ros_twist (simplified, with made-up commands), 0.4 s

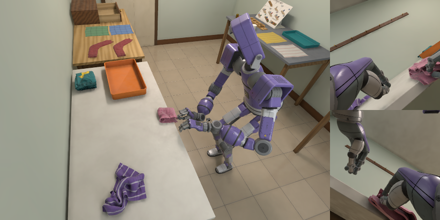R 535 -27 7, 99 10 -9, 8 1 100, 0, tips 16 40 123, 17 55 124, 6 45 63, -10 43 56. L 558 97 42, 75 -22 -62, -59 18 -79, 0, tips 14 -43 123, 22 -51 126, 4 -50 125, -13 -51 122. Base. Camera 940 838 1034, -23 -66 -71, -96 28 5

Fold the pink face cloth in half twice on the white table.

right_twist: {linear: {x: -0.008, y: 0.030, z: -0.001}, angular: {x: 0.00, y: 0.00, z: 0.00}}
right_gripper: {position: 0.000}
right_thumb: {thumb_x: 0.000, thumb_y: 0.000, thumb_z: 0.000}
right_index: {index_x: 0.000, index_y: 0.000, index_z: 0.000}
right_middle: {middle_x: 0.000, middle_y: 0.000, middle_z: 0.000}
right_ring: {ring_x: 0.000, ring_y: 0.000, ring_z: 0.000}
left_twist: {linear: {x: 0.000, y: 0.000, z: 0.000}, angular: {x: 0.00, y: 0.00, z: 0.00}}
left_gripper: {position: 0.000}
left_thumb: {thumb_x: 0.000, thumb_y: 0.000, thumb_z: 0.000}
left_index: {index_x: 0.000, index_y: 0.000, index_z: 0.000}
left_middle: {middle_x: 0.000, middle_y: 0.000, middle_z: 0.000}
left_ring: {ring_x: 0.000, ring_y: 0.000, ring_z: 0.000}
cmd_vel: {linear: {x: 0.000, y: 0.000}, angular: {z: 0.000}}
